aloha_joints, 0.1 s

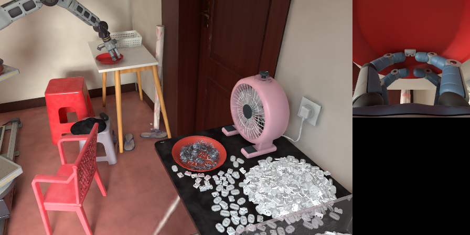R joints 20 65 67 -11 28 -65, 1040 -288 11, 28 -20 -94, 58 81 0, 17, tips 18 -18 131, 18 15 130, -18 12 129, -18 -12 129. Torso joints 333. Base. Camera -454 -1587 760, 74 40 -54, 48 -88 1
[0.344, 1.140, 1.177, -0.194, 0.496, -1.135, 0.14, 0.018, -0.018, 0.131, 0.018, 0.015, 0.130, -0.018, 0.012, 0.129, -0.018, -0.012, 0.129, 0.333, 0.000, 0.000, 0.000]

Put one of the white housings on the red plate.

[0.344, 1.130, 1.181, -0.192, 0.502, -1.138, 0.20, 0.018, -0.023, 0.131, 0.018, 0.021, 0.130, -0.018, 0.021, 0.130, -0.018, -0.021, 0.130, 0.333, 0.000, 0.000, 0.000]
